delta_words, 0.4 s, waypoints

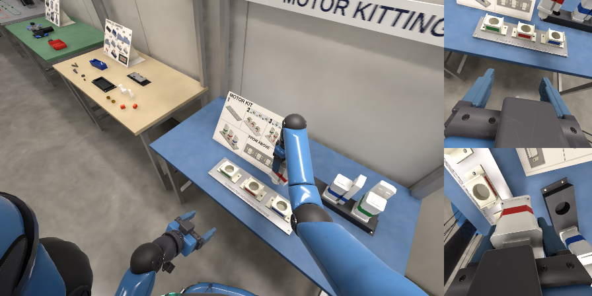R 255 694 483, 4 100 -6, 83 0 56, 68. L -69 680 233, 50 62 60, 77 0 -64, 82. Base. Camera 903, 0 77 64, 100 0 0

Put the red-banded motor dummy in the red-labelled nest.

R left 36 up 1 near 5 cw 29 close 24 L right 0 B500500500
